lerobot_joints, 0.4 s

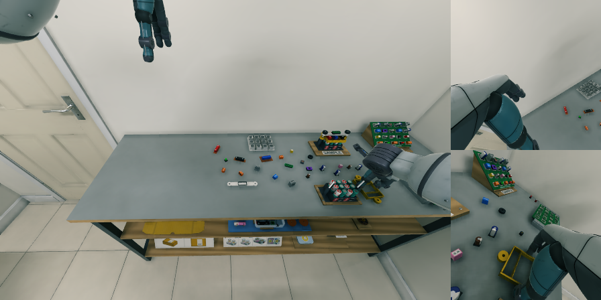R joints 69 78 -71 101 42 -84 117, 581 -655 20, 0 0 -100, 8 -100 0, 47, tips 21 11 153, 21 104 155, 9 54 93. L joints 111 42 -50 113 69 -111 57, 656 159 552, 0 0 -100, -100 0 0, 119, tips 21 14 152, 30 -130 154, 6 -130 154. Torso joints 495. Base. Camera 188 -2 646, 72 -1 -70, -2 -100 0
{"right_j1.pos": 68.9, "right_j2.pos": 78.2, "right_j3.pos": -71.2, "right_j4.pos": 100.8, "right_j5.pos": 42.3, "right_j6.pos": -84.4, "right_j7.pos": 116.9, "right_grip.pos": 40, "right_thumb_x.pos": 21.4, "right_thumb_y.pos": 11.3, "right_thumb_z.pos": 153.4, "right_index_x.pos": 21.1, "right_index_y.pos": 104.3, "right_index_z.pos": 154.6, "right_middle_x.pos": 8.9, "right_middle_y.pos": 54.0, "right_middle_z.pos": 93.0, "left_j1.pos": 110.8, "left_j2.pos": 42.1, "left_j3.pos": -50.0, "left_j4.pos": 113.1, "left_j5.pos": 69.0, "left_j6.pos": -111.3, "left_j7.pos": 57.3, "left_grip.pos": 100, "left_thumb_x.pos": 21.5, "left_thumb_y.pos": 13.6, "left_thumb_z.pos": 151.9, "left_index_x.pos": 29.9, "left_index_y.pos": -129.6, "left_index_z.pos": 153.6, "left_middle_x.pos": 5.8, "left_middle_y.pos": -130.1, "left_middle_z.pos": 154.5, "t1.pos": 495.4, "forward.pos": 0.0, "left.pos": 0.0, "turn_left.pos": 0.0}

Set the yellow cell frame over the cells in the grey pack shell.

{"right_j1.pos": 69.1, "right_j2.pos": 78.2, "right_j3.pos": -71.4, "right_j4.pos": 100.8, "right_j5.pos": 42.4, "right_j6.pos": -84.3, "right_j7.pos": 116.9, "right_grip.pos": 25, "right_thumb_x.pos": 22.4, "right_thumb_y.pos": 27.4, "right_thumb_z.pos": 152.4, "right_index_x.pos": 23.3, "right_index_y.pos": 87.2, "right_index_z.pos": 153.6, "right_middle_x.pos": 8.9, "right_middle_y.pos": 53.0, "right_middle_z.pos": 89.0, "left_j1.pos": 110.8, "left_j2.pos": 42.1, "left_j3.pos": -50.0, "left_j4.pos": 113.0, "left_j5.pos": 69.0, "left_j6.pos": -111.4, "left_j7.pos": 57.2, "left_grip.pos": 100, "left_thumb_x.pos": 21.5, "left_thumb_y.pos": 13.6, "left_thumb_z.pos": 151.9, "left_index_x.pos": 29.9, "left_index_y.pos": -129.6, "left_index_z.pos": 153.6, "left_middle_x.pos": 5.8, "left_middle_y.pos": -130.1, "left_middle_z.pos": 154.5, "t1.pos": 495.2, "forward.pos": -0.1, "left.pos": 0.0, "turn_left.pos": 0.0}
